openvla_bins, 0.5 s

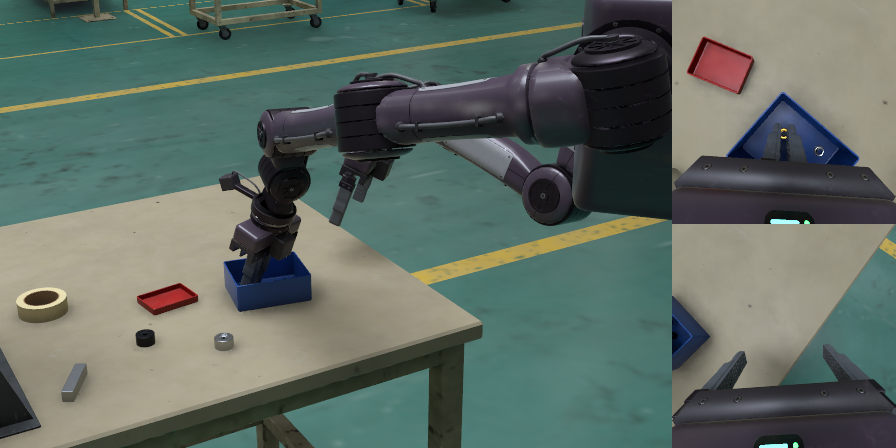R 22 -32 1816, -30 83 47, 35 -36 87, 110. L -135 90 1662, -28 79 55, 58 -31 75, 8. Camera 734, -2 -93 -38

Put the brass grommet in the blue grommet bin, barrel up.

128 128 128 128 128 128 255 128 132 130 128 128 128 53
